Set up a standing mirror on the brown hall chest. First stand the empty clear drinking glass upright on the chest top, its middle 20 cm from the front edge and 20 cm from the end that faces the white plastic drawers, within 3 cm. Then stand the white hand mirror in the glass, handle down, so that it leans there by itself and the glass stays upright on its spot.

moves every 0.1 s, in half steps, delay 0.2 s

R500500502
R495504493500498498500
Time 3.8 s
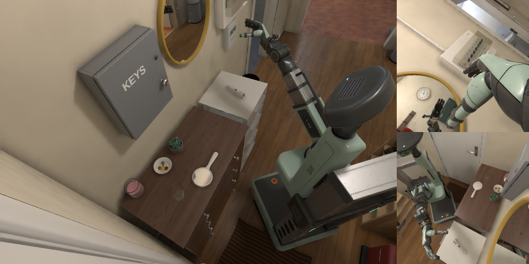C554 R544643516406491534535487593096t515488623i521606624m504606625r487607622e593670457

R484512481497496496500
R468526459494494491500
R452538440491490487500
R438550423491488483500
R428556412490486482500
R424560405490484480500
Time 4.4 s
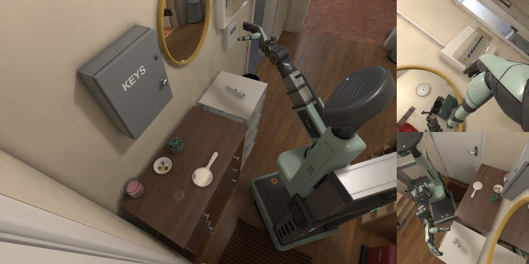C554 R538648510405496531531488594096t515488623i521606624m504606625r487607622e589672452

R421562401489484478500
R423562399489484478500
R425562399489484478500
R427562398489482478500
R429562396489482478500
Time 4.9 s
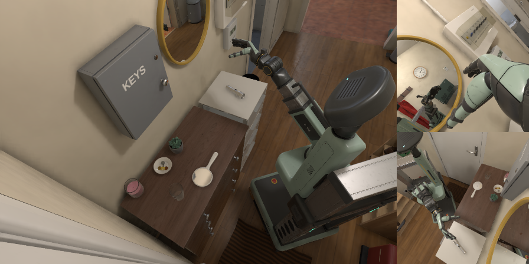C554 R524660491403510522521491597096t515488623i521606624m504606625r487607622e582676439

R428560394491482477500
R430560392493484477500
R432560391493484475500
R434560391493484475500
R436560390493482475500
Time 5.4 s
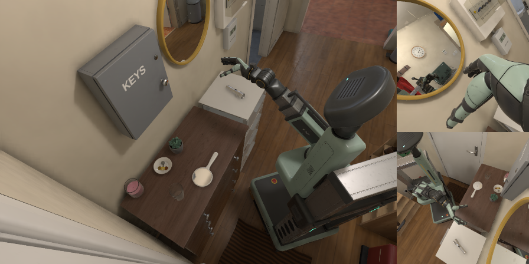C554 R510672471404525511510495599096t515488623i521606624m504606625r487607622e573679426

R438560390495482476500
R440560390495482476500
R439560388497484476500
R441560385497484476500
R443560385499484476500
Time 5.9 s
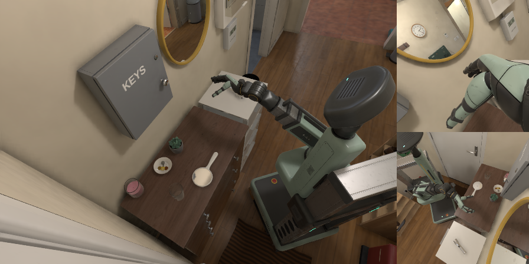C554 R497684449408540500499497600096t515488623i521606624m504606625r487607622e565682413

R444560383499484476500
R446560382500482478500
R448560382500484478500
R452560381500484478500
R454560381501484475500
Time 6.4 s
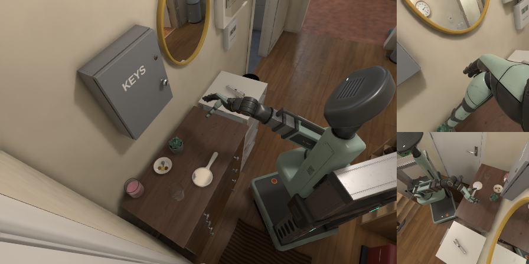C554 R487697426416554491488498599096t515488623i521606624m504606625r487607622e555685399

R456560380501484475500
R456560378503482475500
R458558378504482477500
R460560377504484477500
R462560377504484477500
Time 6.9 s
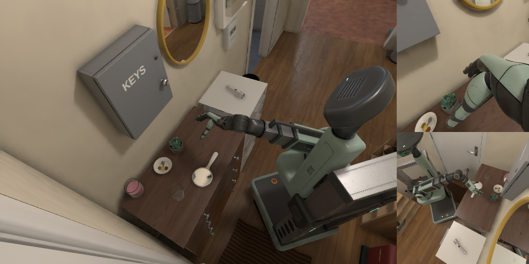C554 R478709403427566484479500598096t515488623i521606624m504606625r487607622e545689383

R464560377506484476500
R465560374506484478500
R467560374508484478500
R469560374508484478500
R472558379508484478500
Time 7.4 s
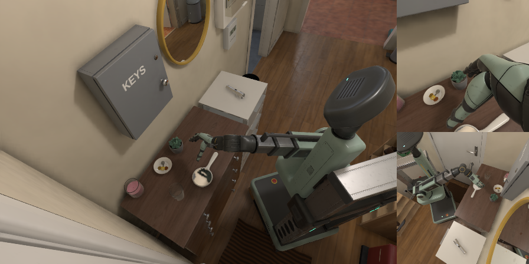C554 R471721379439577480469500595096t515488623i521606624m504606625r487607622e535694366

R476554387506484480500
R479546404505488483500
R483534424504490487500
R490522449502494491500
hold
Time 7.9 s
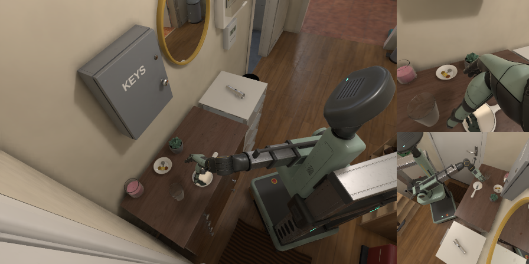C554 R466732356451585479460500592096t515488623i521606624m504606625r487607622e527698350

R500504490
R500500500500498498500
hold
hold
R500498502
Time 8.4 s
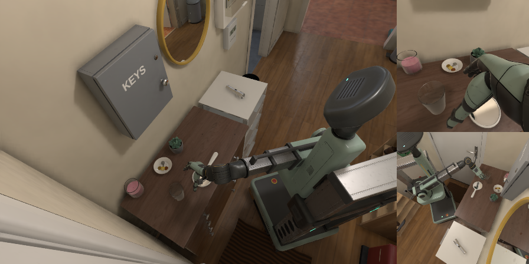C554 R465735351454586479458500591096t515488623i521606624m504606625r487607622e526699347

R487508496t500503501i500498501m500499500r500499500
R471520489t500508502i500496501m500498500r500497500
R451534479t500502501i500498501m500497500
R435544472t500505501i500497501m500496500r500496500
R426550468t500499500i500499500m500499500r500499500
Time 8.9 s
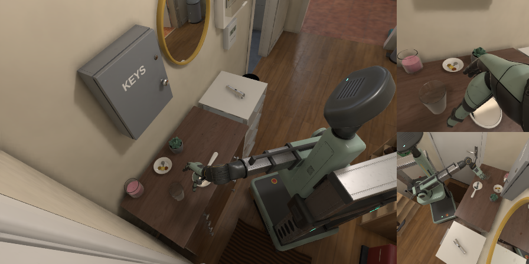C554 R463737350455587479458500591096t515493625i521602625m504605625r488604622e522701345

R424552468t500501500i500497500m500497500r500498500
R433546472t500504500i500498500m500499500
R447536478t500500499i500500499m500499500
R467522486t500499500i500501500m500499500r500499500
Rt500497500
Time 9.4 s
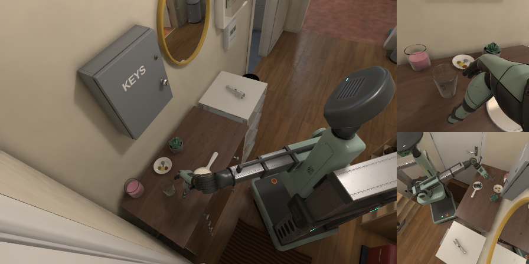C554 R449746344455587479458500591089t515496625i521599626m504601625r488601622e509708340

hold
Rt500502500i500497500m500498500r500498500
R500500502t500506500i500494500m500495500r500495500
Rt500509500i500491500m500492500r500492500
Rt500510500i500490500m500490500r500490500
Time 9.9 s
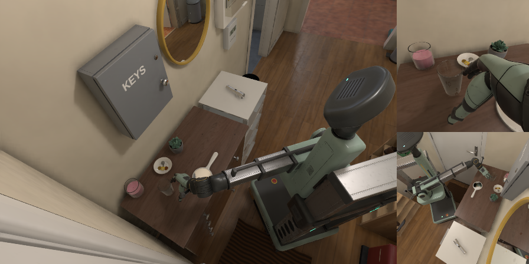C554 R446748343455587479458500591089t515495625i521599625m504599625r488600622e507710339

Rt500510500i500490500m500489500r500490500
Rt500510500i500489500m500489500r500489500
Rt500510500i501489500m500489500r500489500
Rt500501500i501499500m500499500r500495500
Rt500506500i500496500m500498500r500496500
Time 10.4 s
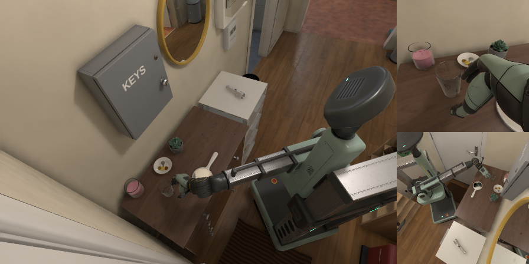C554 R446749343455587479458500591058t515510625i520583625m504583625r488584622e507710339

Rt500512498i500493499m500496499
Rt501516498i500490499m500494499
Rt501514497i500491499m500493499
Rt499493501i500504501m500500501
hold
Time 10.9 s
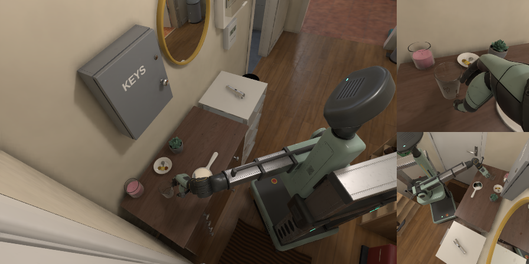C554 R446749343455587479458500591034t516525623i521572625m504576624r488578622e507710339

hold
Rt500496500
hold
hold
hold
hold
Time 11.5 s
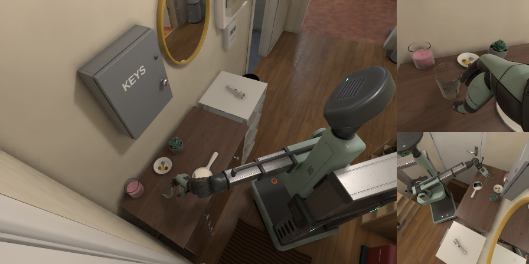C554 R446749343455587479458500591046t515516624i521577626m504577625r488578622e507710339

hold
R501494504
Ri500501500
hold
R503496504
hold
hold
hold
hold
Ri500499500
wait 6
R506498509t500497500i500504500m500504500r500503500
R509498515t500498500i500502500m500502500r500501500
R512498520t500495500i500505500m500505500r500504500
